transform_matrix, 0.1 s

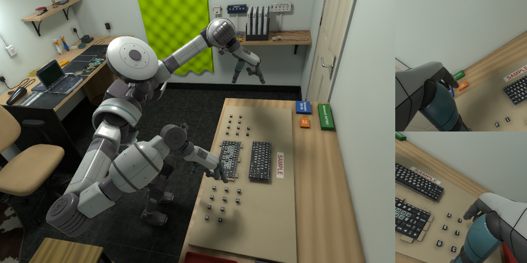R 587 -390 127, -1 1 -100, 99 -14 -1, 83, tips 21 -14 152, 22 125 154, 9 54 93. L 712 72 307, 0 0 -100, -100 0 0, 83, tips 22 14 152, 22 -126 154, 8 -54 93. Camera 780 -1047 964, -24 72 -65, 97 21 -11
right matrix: 0.139 0.990 -0.007 0.587 0.990 -0.139 0.013 -0.390 0.012 -0.009 -1.000 0.127; gripper: 0.083; thumb: 0.021 -0.014 0.152; index: 0.022 0.125 0.154; middle: 0.009 0.054 0.093
left matrix: 0.000 -1.000 -0.001 0.712 -1.000 0.000 0.000 0.072 0.000 0.001 -1.000 0.307; gripper: 0.083; thumb: 0.022 0.014 0.152; index: 0.022 -0.126 0.154; middle: 0.008 -0.054 0.093

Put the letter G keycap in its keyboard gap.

right matrix: 0.131 0.991 0.001 0.588 0.991 -0.131 0.011 -0.381 0.011 0.000 -1.000 0.123; gripper: 0.084; index: 0.022 0.130 0.153; middle: 0.008 0.055 0.093
left matrix: 0.000 -1.000 -0.001 0.712 -1.000 0.000 -0.001 0.072 0.001 0.001 -1.000 0.308; index: 0.022 -0.130 0.153
